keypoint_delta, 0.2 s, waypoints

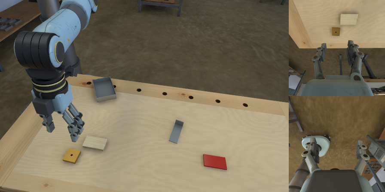R -934 403 561, 0 100 0, -99 0 15, 104. L -194 423 285, -3 99 -11, 98 0 -20, 62. Camera 556, 3 70 71, 100 -5 0

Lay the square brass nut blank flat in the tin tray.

R500521500501499500501499500 L500521500495500501503500499
